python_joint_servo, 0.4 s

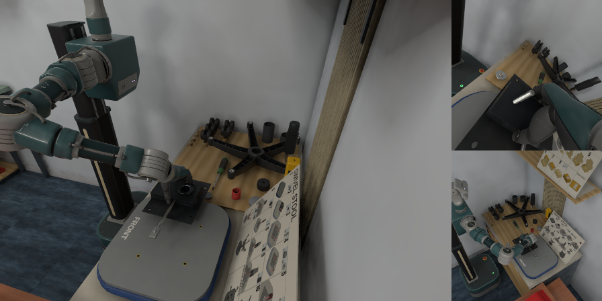R joints 91 76 -115 99 127 -55 -88, 433 -293 834, 5 0 -100, 0 100 0, 74, tips 16 4 125, 20 92 126, 4 93 125, -12 92 121, -28 91 108. Torso joints 665. Base. Camera 741 -842 1429, -20 80 -57, 97 25 2
arm.servo_j([1.590, 1.334, -1.999, 1.727, 2.217, -0.966, -1.535])
arm.gripper.move(0.074)
arm.move_thumb(0.016, 0.004, 0.125)
arm.move_index(0.020, 0.092, 0.126)
arm.move_middle(0.004, 0.093, 0.125)
arm.move_ring(-0.012, 0.092, 0.121)
arm.move_little(-0.028, 0.091, 0.108)
torso.move(0.665)
base.move(0.000, 0.000, 0.000)

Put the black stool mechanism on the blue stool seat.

arm.servo_j([1.567, 1.355, -1.931, 1.478, 2.297, -1.153, -1.743])
arm.gripper.move(0.059)
arm.move_thumb(0.014, 0.048, 0.117)
arm.move_index(0.021, 0.069, 0.125)
arm.move_middle(0.004, 0.080, 0.124)
arm.move_ring(-0.012, 0.086, 0.122)
arm.move_little(-0.027, 0.089, 0.110)
